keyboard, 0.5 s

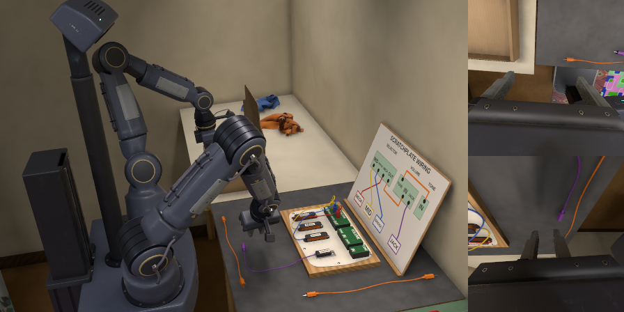R -3 900 1293, -16 85 51, -95 1 -31, 25. L -132 777 1560, 8 100 1, 16 0 -99, 110. Base. Camera 975, -3 44 90, 100 8 0

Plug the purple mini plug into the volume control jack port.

R> a33 f20 s22 i11 e12 j2
